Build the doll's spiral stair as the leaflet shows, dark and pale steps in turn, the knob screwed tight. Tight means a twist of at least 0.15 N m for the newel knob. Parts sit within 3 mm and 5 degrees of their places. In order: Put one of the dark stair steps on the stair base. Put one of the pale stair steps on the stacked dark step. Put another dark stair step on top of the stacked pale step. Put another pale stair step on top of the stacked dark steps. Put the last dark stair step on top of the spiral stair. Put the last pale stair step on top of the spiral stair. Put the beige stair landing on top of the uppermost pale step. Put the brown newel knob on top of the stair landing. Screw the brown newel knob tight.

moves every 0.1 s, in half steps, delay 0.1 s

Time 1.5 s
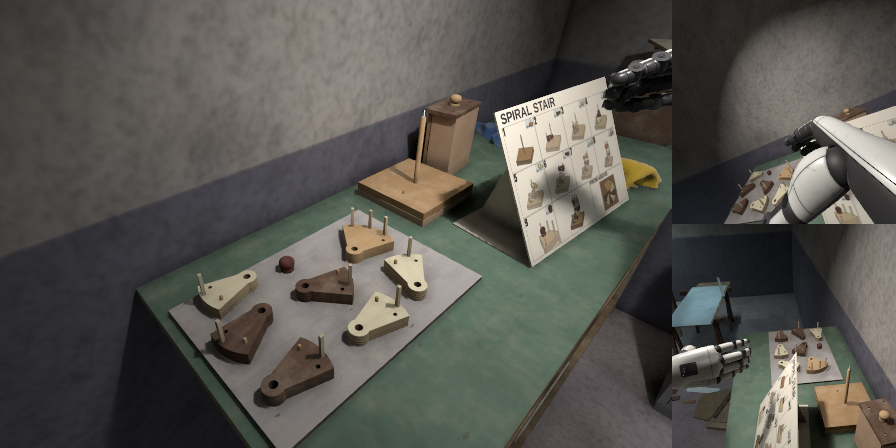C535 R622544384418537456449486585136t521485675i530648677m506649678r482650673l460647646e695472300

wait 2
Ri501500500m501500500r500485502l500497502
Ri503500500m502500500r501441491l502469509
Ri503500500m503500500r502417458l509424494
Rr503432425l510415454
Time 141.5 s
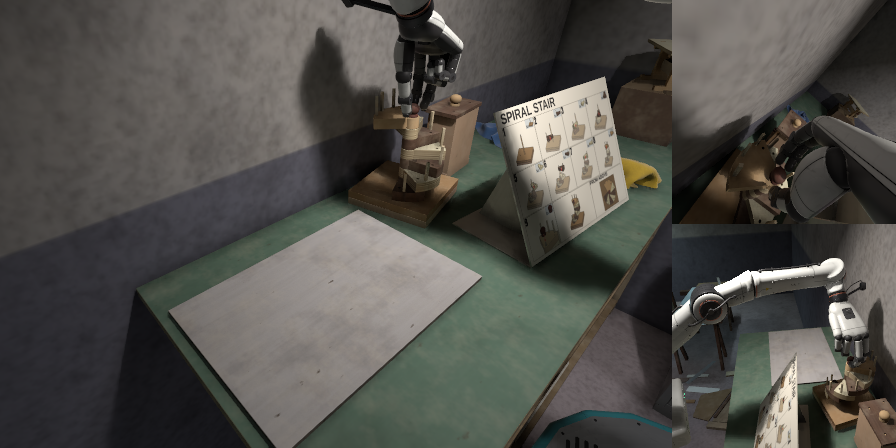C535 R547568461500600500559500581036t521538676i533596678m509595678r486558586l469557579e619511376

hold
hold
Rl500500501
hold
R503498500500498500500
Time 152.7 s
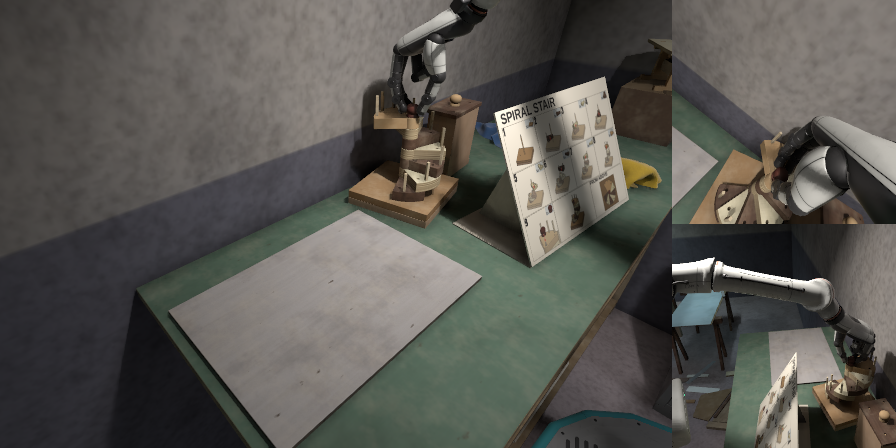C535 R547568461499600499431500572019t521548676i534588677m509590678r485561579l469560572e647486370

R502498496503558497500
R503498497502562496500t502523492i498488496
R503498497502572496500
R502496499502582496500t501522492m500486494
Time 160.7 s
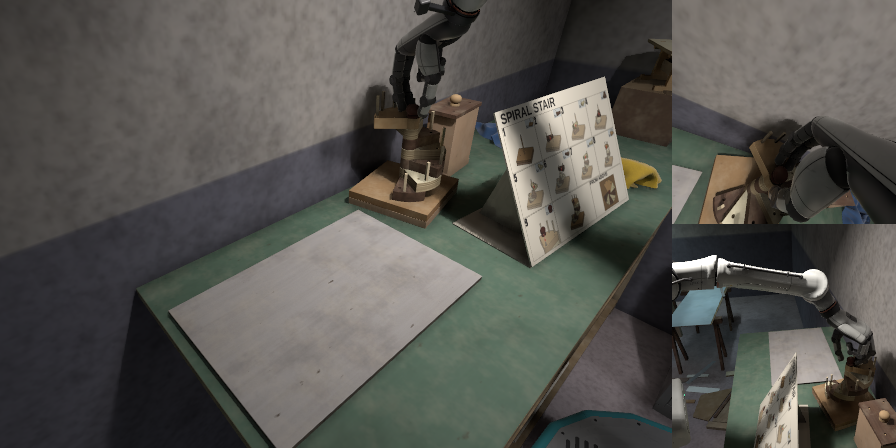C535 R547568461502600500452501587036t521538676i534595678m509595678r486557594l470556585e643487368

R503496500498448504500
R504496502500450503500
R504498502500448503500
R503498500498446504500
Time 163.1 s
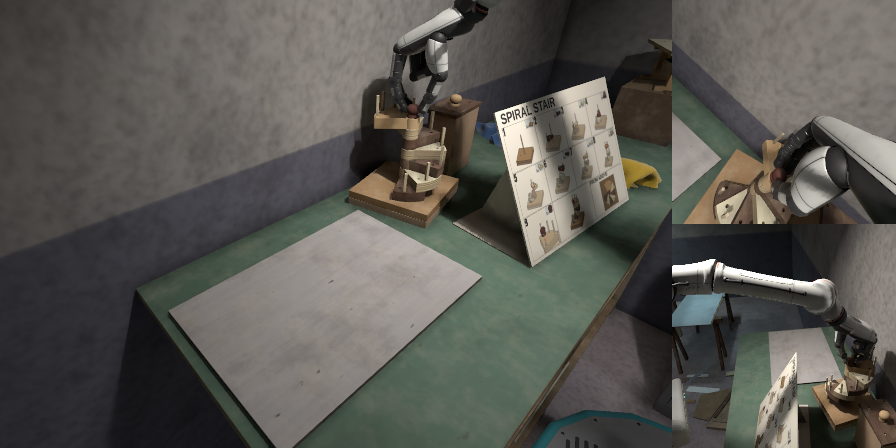C535 R547568461499600499421500562018t521548675i534588678m509587678r486559581l469559573e648487372

R500504494503552497500r500502499
R500504494502554499500
R500504494500560497500t502516495i498491497
R500504494500568497500
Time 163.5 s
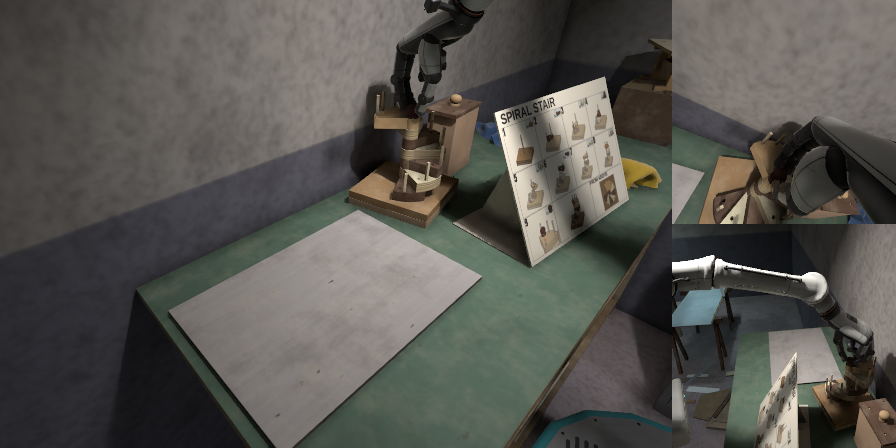C535 R547568461498600499456500590019t522548676i534588678m509587678r486561580l469559572e645486368

R499502496502578496500t502515495m499490496
R500502497502584496500
R499502498502582496500t501516495m499489496
R499502498500576497500t501513496i499493498m500492497
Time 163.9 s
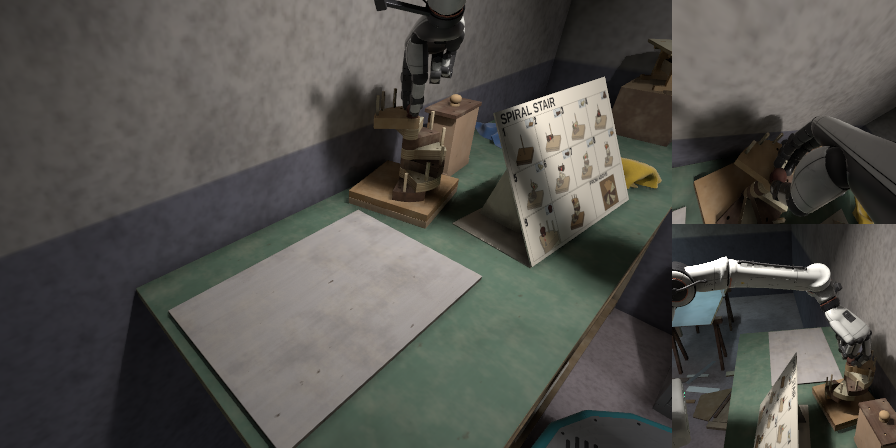C535 R547568461498600500514500599019t522547676i534588678m508587678r486561580l469559572e635492368

R499502498500568497500t500505499i500498499m500498499
R500500500499558496500t500499500i500501500m500501500
R502502499499536496500i500502500m500502500
R502502499499510498500t501499500i500503500m500502500
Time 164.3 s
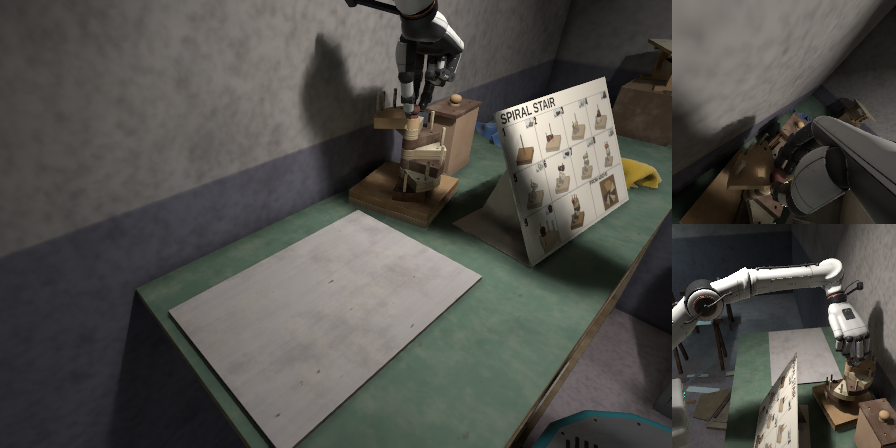C535 R546568461499600500557500582022t521545676i534588678m508588678r486561580l469559572e621507374

R503500497499480498500t501498500i500503500m500502500
R503498497499454498500t500494500i500505500m500506500r500499502l500499502
R505496496500438500500t500493500m500506499r500500505
R506494498500430503500m500504500r500498505l501497507
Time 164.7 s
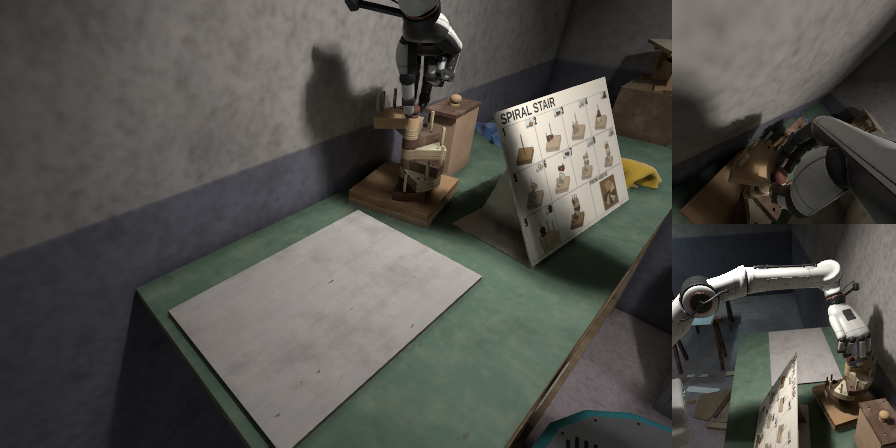C535 R547569461501600500539500592031t522541676i534593678m508593678r486560581l469559573e623504373

R506494498500424503500r500497509l501498504
R504496499500414503500l501498507
R504496499501418504500r500499507l501499506
R504496499500428506500t499500501r500500503l501499505
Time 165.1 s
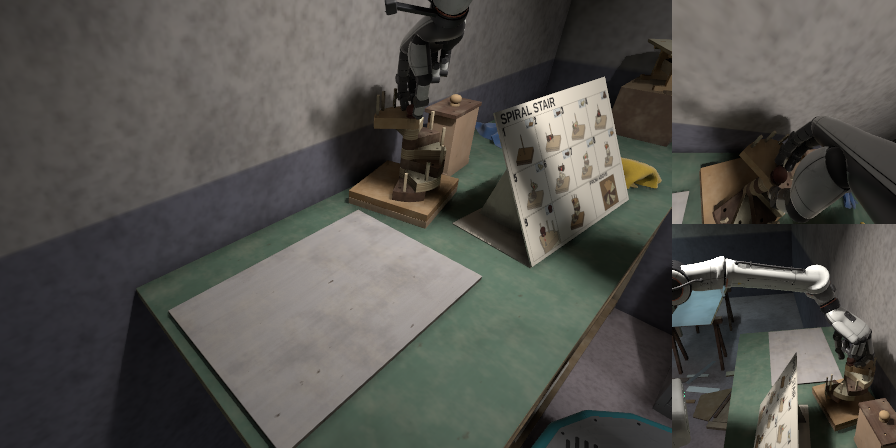C535 R547569461502600499481501598036t522538676i534595678m508596678r486557590l469556581e638490368

R504494499500434506500r500500502
R504496502500440503500r500500501l500500501
R504494502500446503500
R503496500498450504500
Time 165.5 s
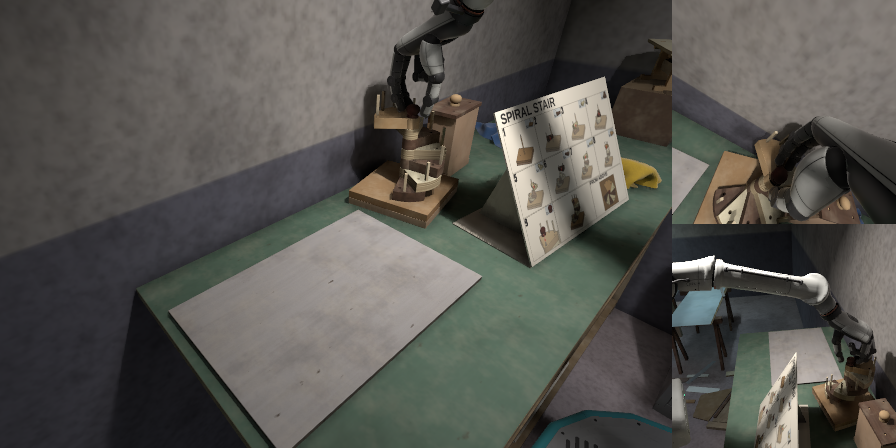C535 R547568461502600500442501581036t521538677i534595678m508596678r486557593l470555584e646486368

R503496500498450504500
R504498502498448504500
R503498503498446504500
R501496502498442504500
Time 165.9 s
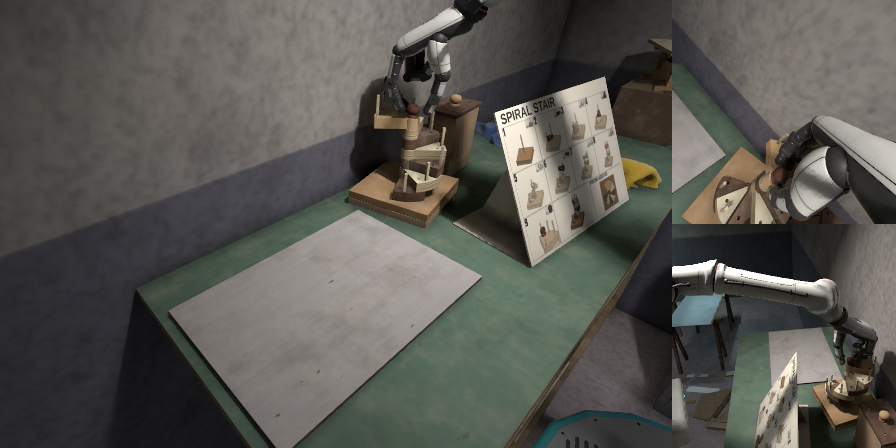C535 R548568461501600500413501549036t521538677i534595678m508596678r486557594l470555584e647487372

R500496500497440503500
R501498502497436503500
R501498502498430501500
R501498502498430501500
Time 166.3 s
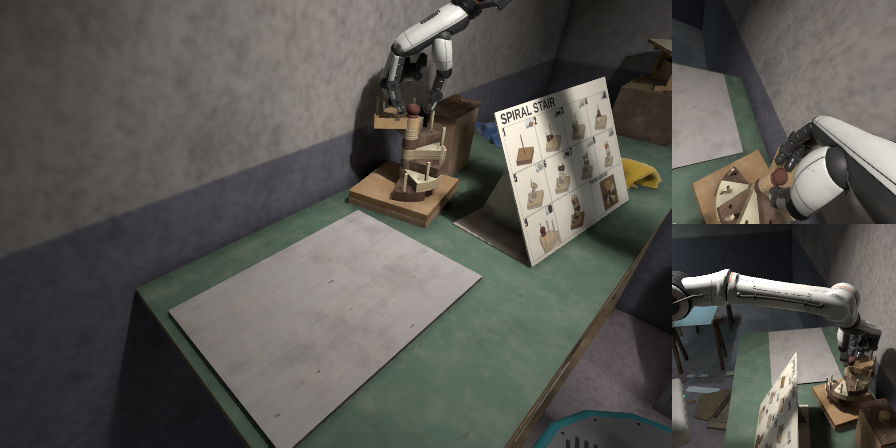C535 R547568461501600501401500511036t521538677i534595678m508596678r486557594l470555584e645494382

R501500502496436501500
R501502502496458501500
R502502499497484500500
R502498496497496500500
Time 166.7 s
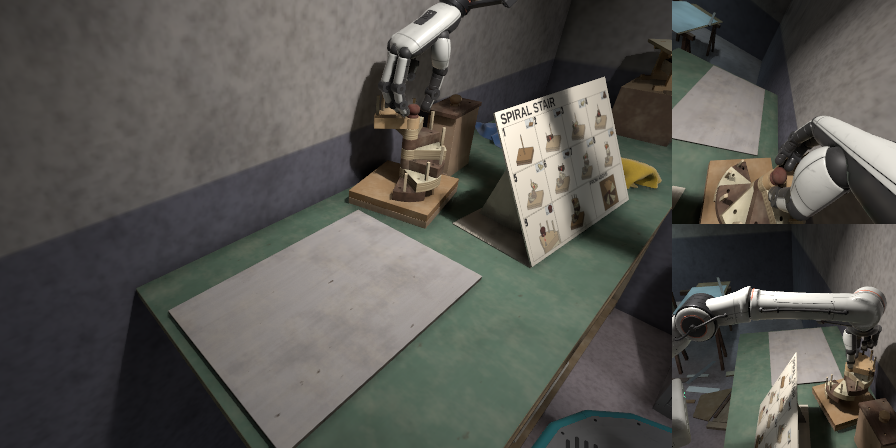C535 R547569462499600501406500466036t521538677i534595678m508596678r486557594l470555584e639508394

hold
hold
Rt500503500m501498500
Rt500506500i500494501m501495500
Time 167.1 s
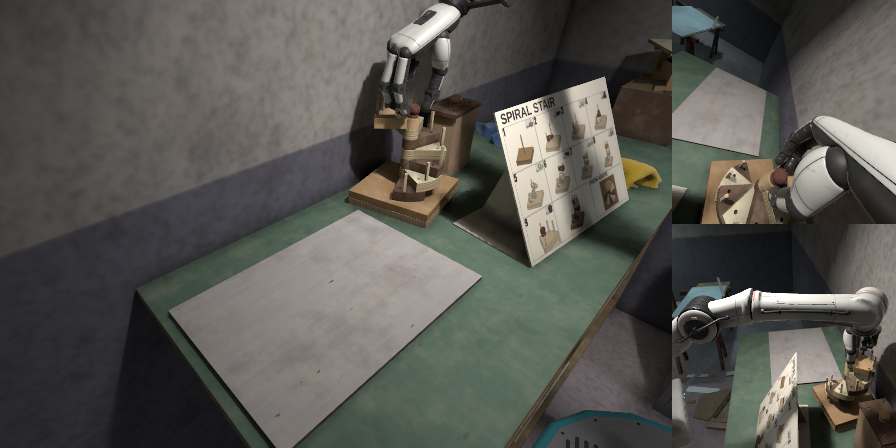C535 R547569462500600500406500466036t521538677i534595678m508596678r486557594l470555584e638509395

Rt500506500i500491501m500495500
Rt500506500i500495500m500495500
Rt500505500i499496500m500495500
Rt500504499i499496499m500499499
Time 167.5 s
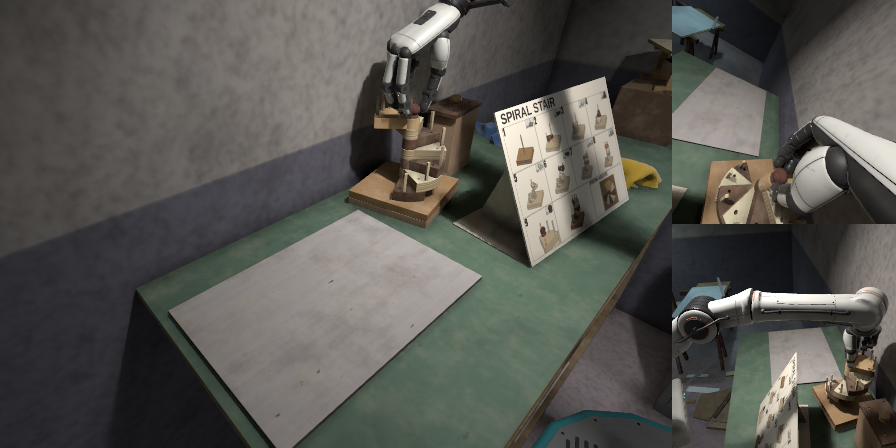C535 R547569462500600500406500466024t521544677i534588679m509590678r486557594l470555584e638510395

Rt501514495i498490497m499495497r500500497l501501498
Rt502521493i498487496m499492496r500500496l501501496
Rt502518494i498489496r500500496
Rt503520494i498488496m500492497r500500496l501501496
Rr500500496l501501497
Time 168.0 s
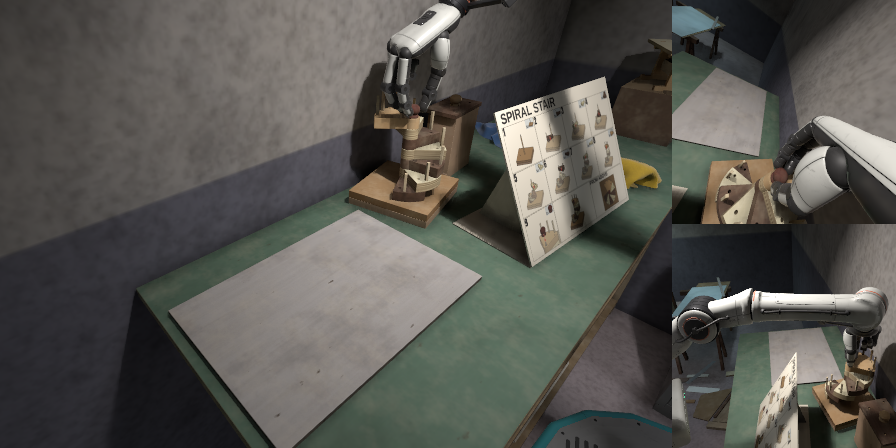C535 R547569462500600500406500466020t521546676i534587678m508588677r486557590l470556581e638510395

Rt503521493r500501496l501501497
Rr500501496l500501497
Rt502520493r499501496l500500497
Rt502520494r499501496l500501497
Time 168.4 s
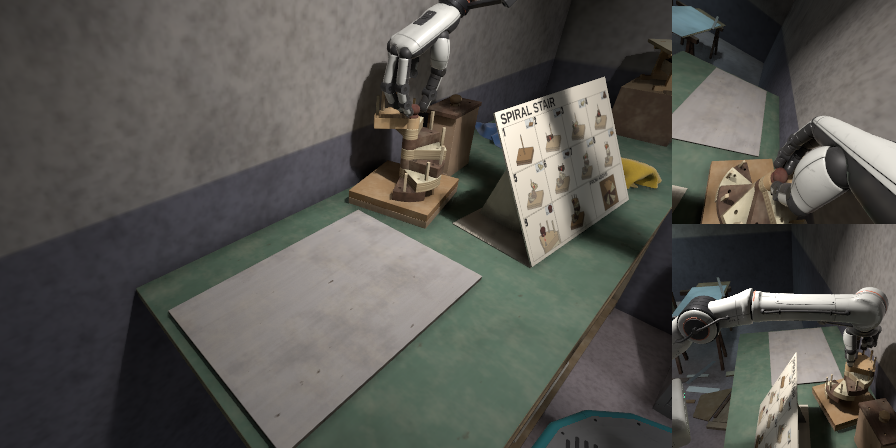C535 R547569462500600500406500466020t521546676i534587678m509588677r486558586l470557577e638510395

hold
R500496497t503521493i498488496r500501497l500501498
hold
Rr500502498l500501499
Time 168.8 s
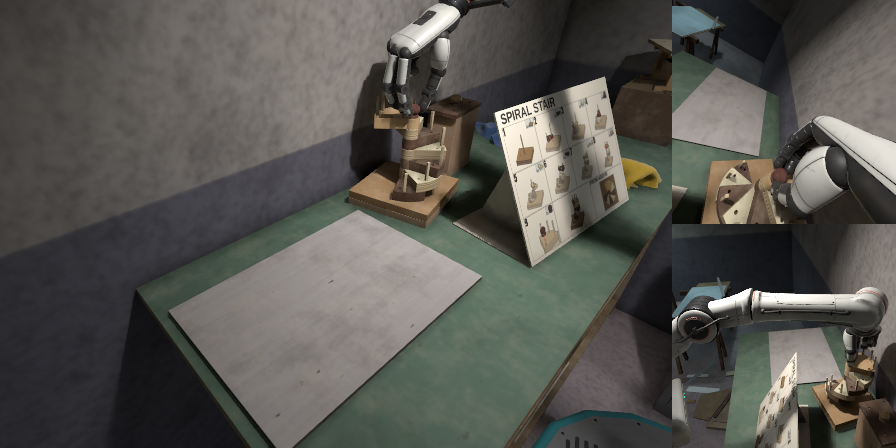C535 R547569462500600500406500466020t521546676i534586678m509588677r486559581l469559573e638510395

hold
hold
R500496497500524500500
R502496496500548500500
R503496495503564500500
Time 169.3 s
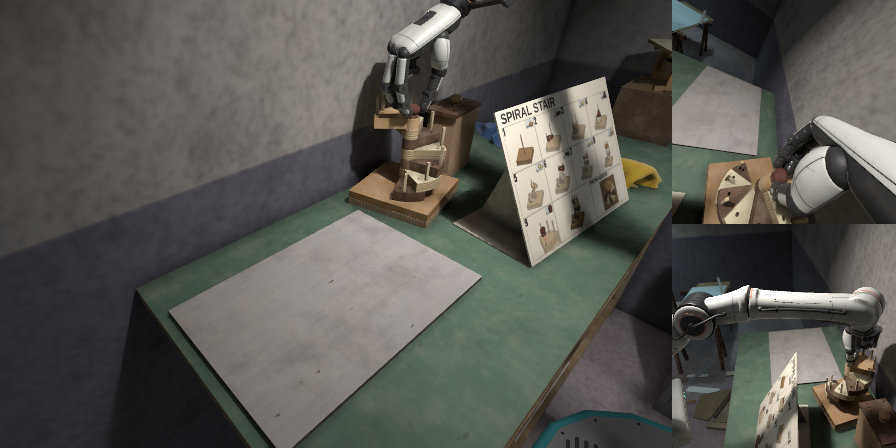C535 R547569462500600499403500477020t521546676i534586678m509588677r486560579l469560572e639507393

R502496496503570500500
R503496495503570500500
R503498495503566500500
R503498495503560500500
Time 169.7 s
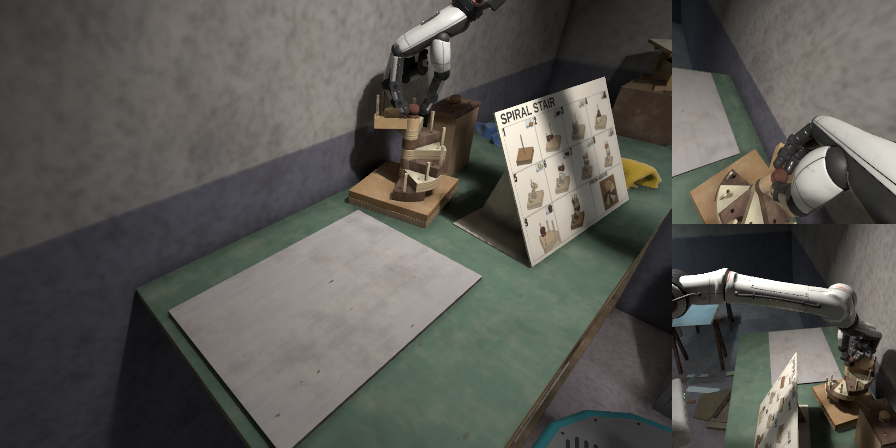C535 R547569461500600499404500527020t520546676i534587678m509588677r486560579l469560572e645492380

R503498495504556499500
R502498496504552499500
R502498496502550499500t503521493i497486495m500490496r499501500
R502498496502552499500
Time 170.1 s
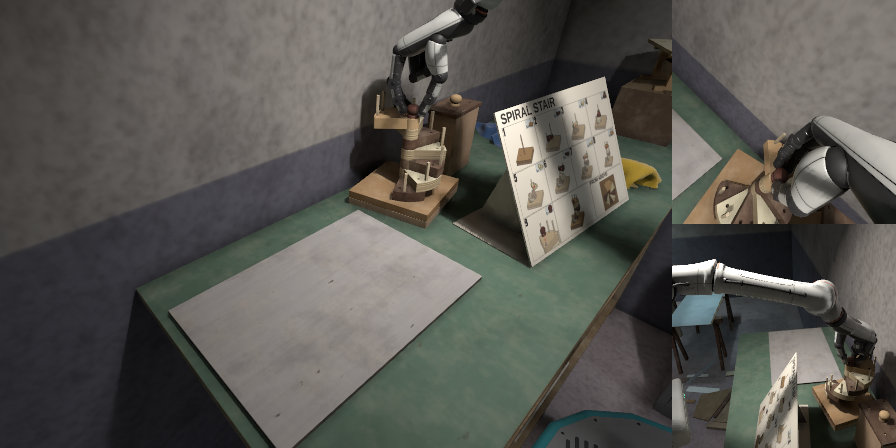C535 R547569461499600499423500564020t521547676i534587678m509589677r486560579l469560572e648487372

R502498496503552497500
R502496496503554497500t504522493
R502496496502558496500i497485495m499490496
R502498496502562496500
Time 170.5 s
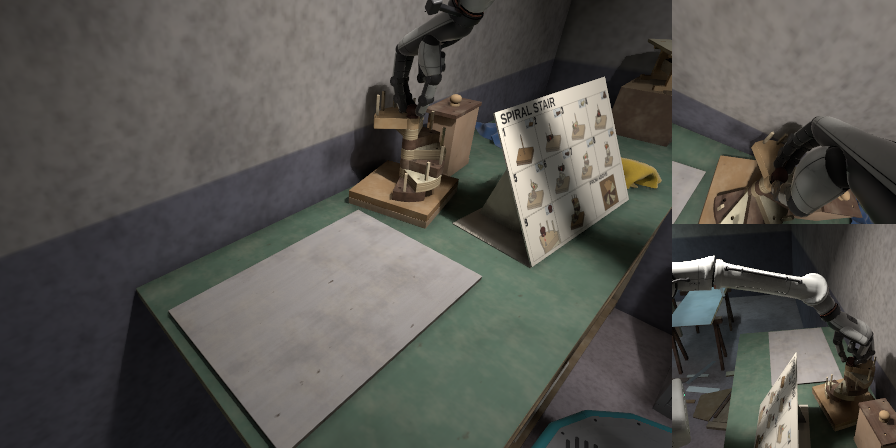C535 R547569461499600499455500589020t521547676i534587678m509589677r485561580l469560573e646486368

R500498497502572496500
R500496497500582497500
R500496497500584497500
R500496497502580496500t502519494i498486496m500491497
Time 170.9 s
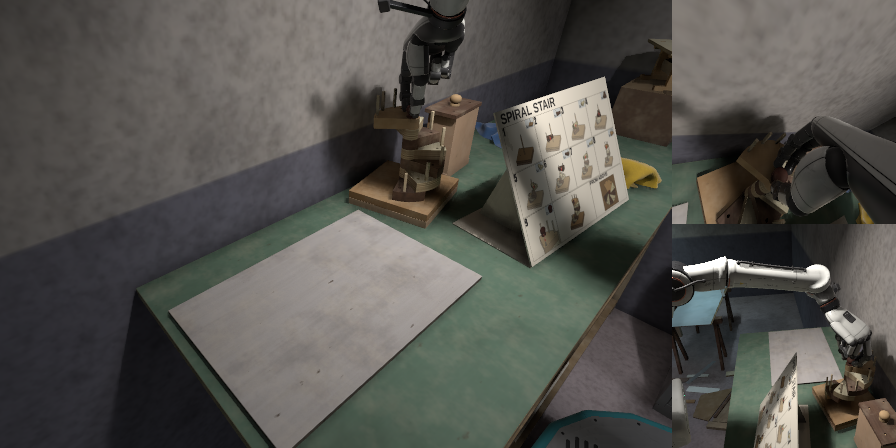C535 R547569461498600499509501600020t522547676i534588678m508588677r485561580l469560573e636491368

R500496497502570496500t501509498i499494499m500496499
R502496499499560496500t499500500i500501500m500501500
R502498499497542497500t500499500
R502500499499518498500t500498499i500502499m500502499
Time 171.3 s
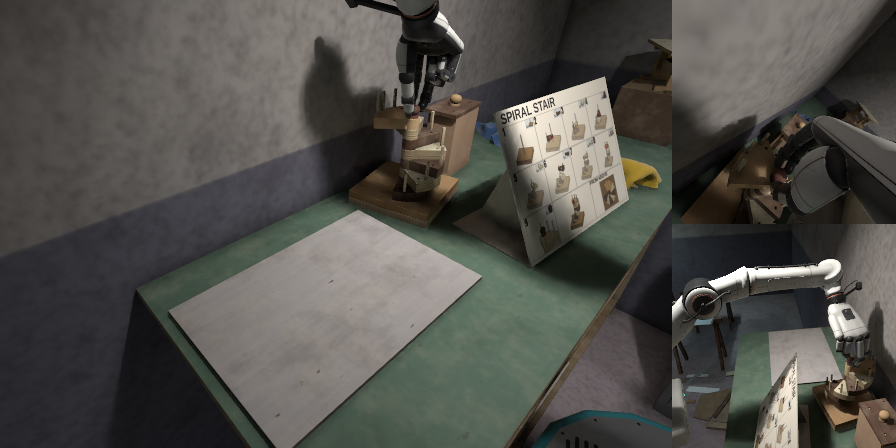C535 R547568461499600501552500585021t521546676i534588679m509589678r485561580l469560573e622506374

R503500497500490497500t501498500i500502500m500502500
R503498497499462498500t501496500i500504500m500503500
R504496499499442498500t500494501i499506500m500505501r501497504l501497504
R506496498500432500500i499504499r500497509l500498504
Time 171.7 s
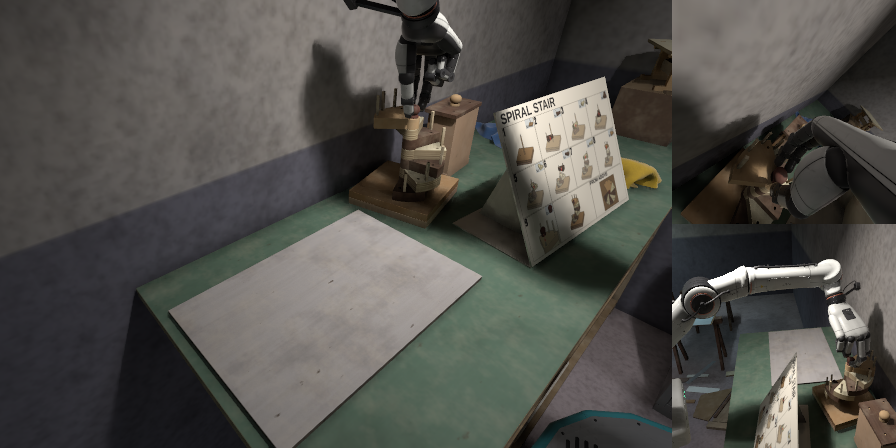C535 R546568461500600500543500590029t521543676i534592678m509593677r485561580l469560573e623505373

R506496498500424503500m500501500r500499507l500499506
R506496498500418503500t500498500r500499504l500499503
R506496498500416503500r500500503l501500502
R504498499501422504500r500500503l501500502
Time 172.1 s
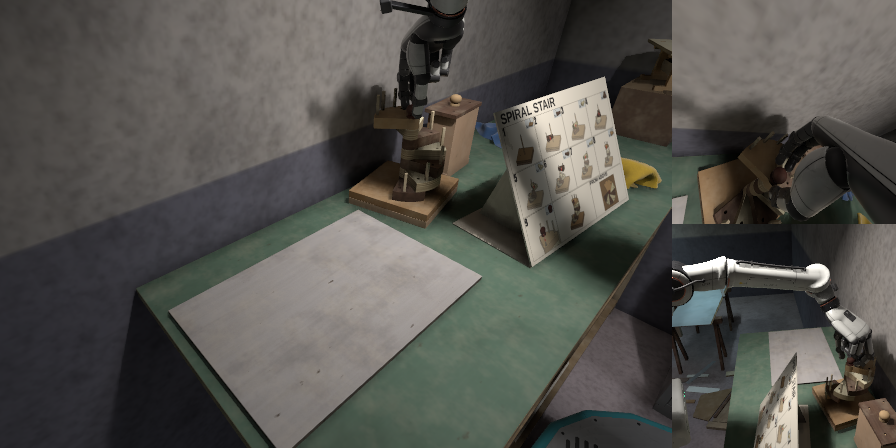C535 R547568461502600499486501599036t521538676i533596678m509595678r486558588l469557579e637491368

R506496500500432506500r500500503l501500502
R506496500498440504500r500500503l500500502
R504496502498446504500r500500503l500500502
R504498502498448504500r500499502l500500502
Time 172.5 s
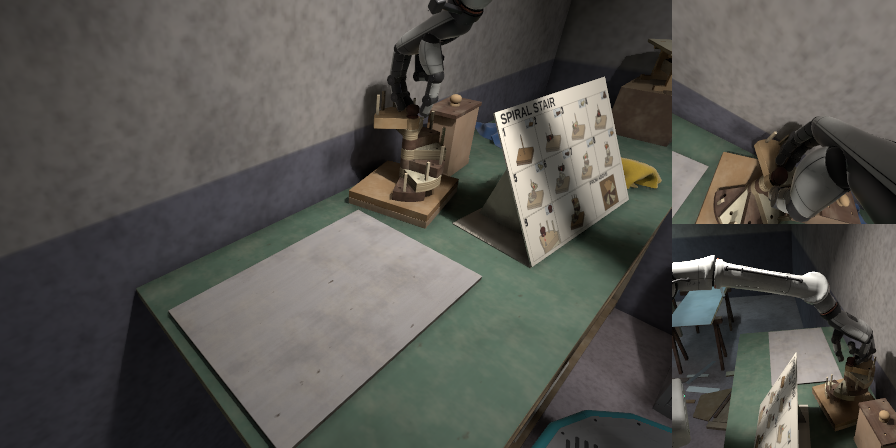C535 R547568460502600500444501583036t521538676i533596678m509595678r486558592l469557581e645486368

R504498502500450503500
R504498502500450503500l501499501
R504500502498448504500l501499501
R503498503498444504500
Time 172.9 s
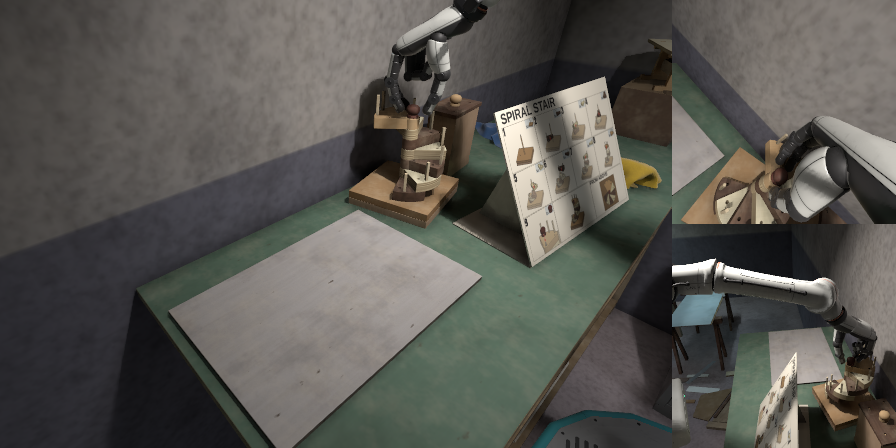C535 R547568461501600501414501552036t521538676i533596678m509595678r486557594l469556583e647487372

R503498503497442503500i500501500l500499501
R501498502497436503500t500505500i500496500m500494500
R501500502497430503500t500509500i500490500m500491500
R501500502496430501500t501509499i500497500m500497499r500501499l501500499
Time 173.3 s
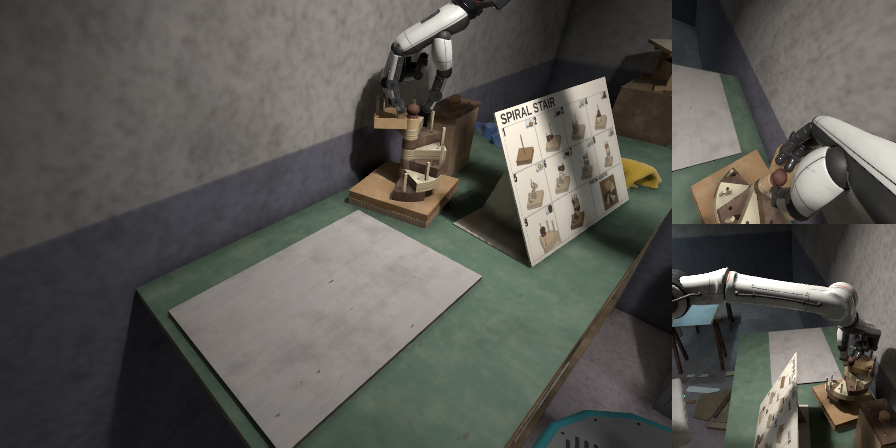C535 R547568461500600501400500508031t521540676i533594678m509592678r486557594l469555584e645493381

R501502502497434500500t501500500m500499500r500501500l501500500
R503502500497450500500i500497500
R502504499497476500500t500510498i500494499m500495499r500500499l500500499
R502502499497506500500t502527491i498487496m500488495r500500496l500501497
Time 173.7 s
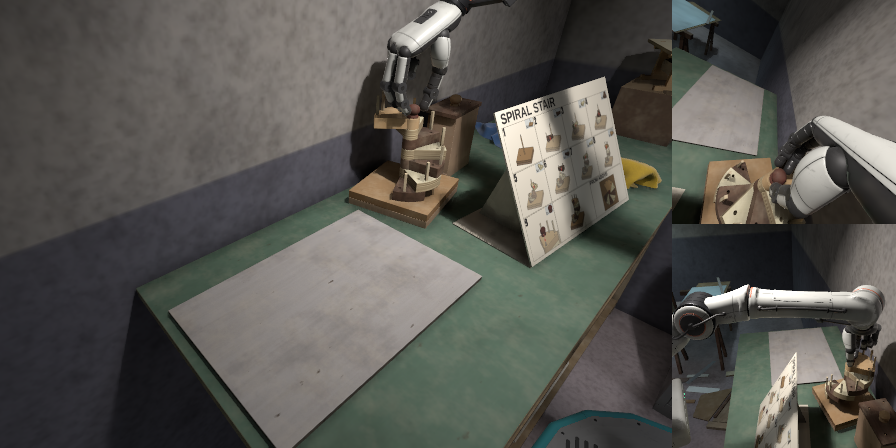C535 R547568462500600501406500467024t522543676i533589678m509589678r486557594l470555584e639507393

R503500497497536500500t504540484i497483494m499482492l501501496
R502500496498554501500t504536486m499485493r500500496l501501496
R502500496500566500500m499484493r500500496l501501497
R500500494503572500500t504532488m500485494r500500496l500501497
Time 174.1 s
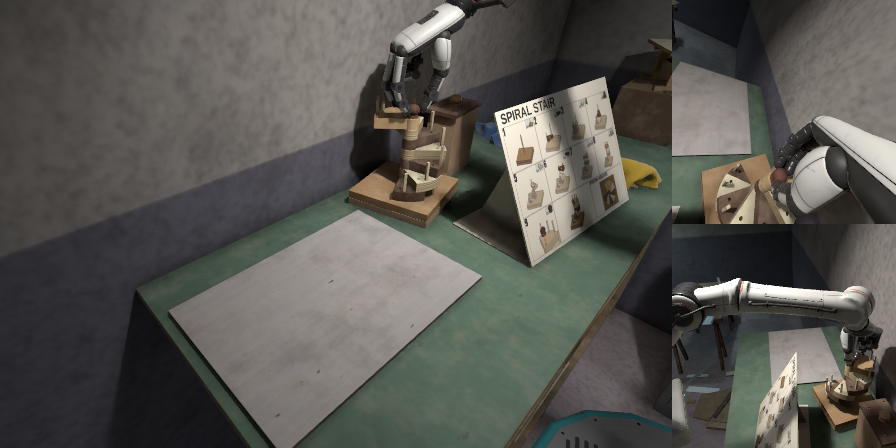C535 R547568462500600499400500495018t521548676i533587677m508587677r486557589l470557579e642500388

R500502494503568500500t504530489i498485495m500486494r500501496l500501497
R503502495503562500500t503527490i498487496m500488495r500501496l500501497
R503502495503558497500t504525491i498488496m500488495r500501496l500501497
R503502495503554497500t504523493i498489497m500489496r499501496l500501497
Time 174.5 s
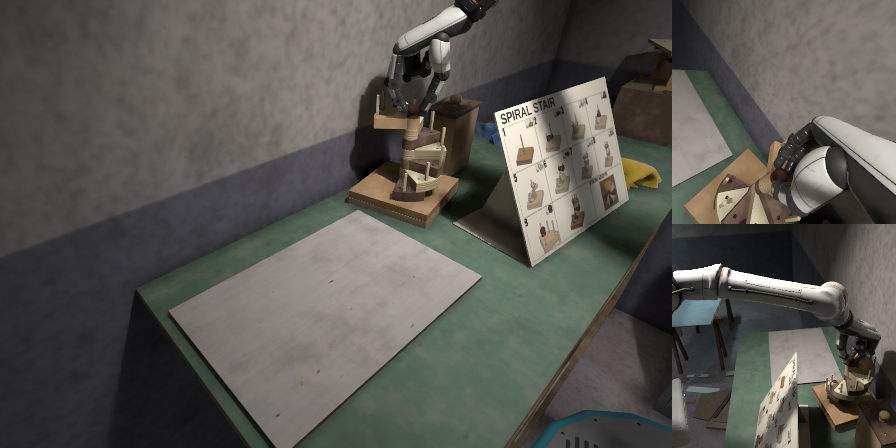C535 R547568461499600499408500538018t521547676i534587677m508587677r486558584l470558576e647489376

R502502496502552499500t504521493m500489496r499501497
R500502494502550499500m500490496r499502498l500501498
R500502494503550497500t503520494i498489497
R500502494503552497500t503518494i498490496m500490496r500502499
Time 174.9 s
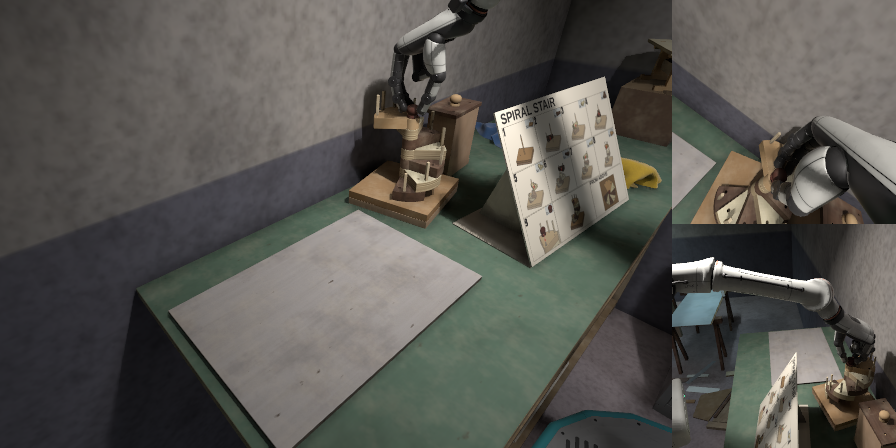C535 R547568461499600499430500571018t521548676i534587678m509587677r486559580l469559573e647486370

R502502496502556496500
R502502496500558497500t503517495i498490497m500491497
R500502497500568497500t503519494i498489497m499490496
R500502497502578496500t503521493i498488496m499488495
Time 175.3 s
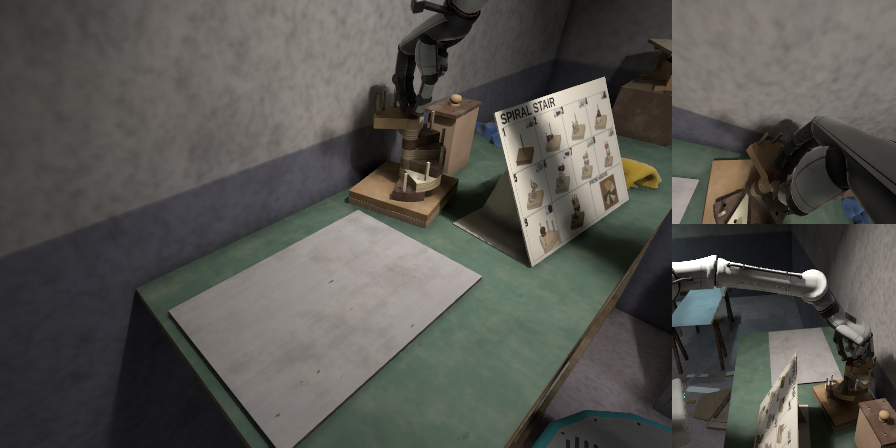C535 R547568461498600499471500596019t522548676i534588678m509588677r486561579l469560572e644487367

R499502498502584496500m500489495
R499500498500582497500t503520493
R499500498499576496500t502513496i498493498m500493498
R499500498499566496500t501503499i500499500m499498500
